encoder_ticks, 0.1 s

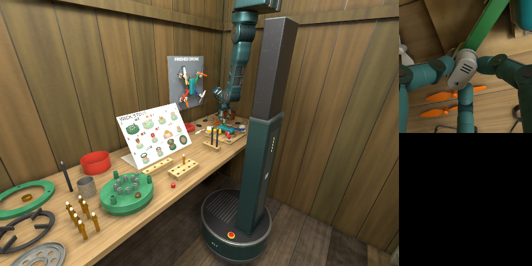R joints 31 4 88 -40 -100 -80, 308 -223 864, 1 -2 -100, 71 71 -1, 26, tips 0 -22 153, 18 10 152, -18 11 152. Torso joints 822. Base. Camera -443 964 1352, 59 -70 -40, -76 -65 1
2404,2097,3050,1591,913,1136,26,0,-22,153,18,10,152,-18,11,152,822,0,0,2048

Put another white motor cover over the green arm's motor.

2404,2097,3030,1593,928,1149,12,0,-12,149,12,3,148,-10,2,147,822,0,0,2048
